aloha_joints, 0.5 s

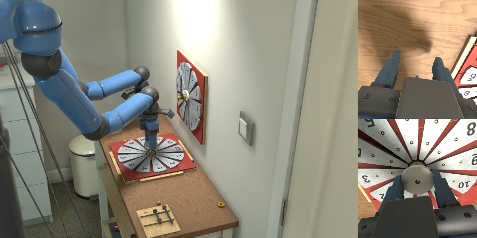R joints -37 25 71 0 -96 -143, 488 87 76, 0 0 -100, 0 100 0, 53. L joints 16 18 80 0 -98 -16, 526 347 62, 0 0 -100, 0 -100 0, 59. Torso joints 770. Base. Camera 23 -1550 1106, 30 83 -47, 94 -33 1
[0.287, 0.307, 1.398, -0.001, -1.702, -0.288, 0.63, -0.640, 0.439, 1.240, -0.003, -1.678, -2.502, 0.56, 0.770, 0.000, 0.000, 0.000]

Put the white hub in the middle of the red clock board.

[0.287, 0.306, 1.398, -0.001, -1.702, -0.287, 0.63, -0.642, 0.439, 1.180, -0.003, -1.616, -2.500, 0.46, 0.770, 0.000, 0.000, 0.000]
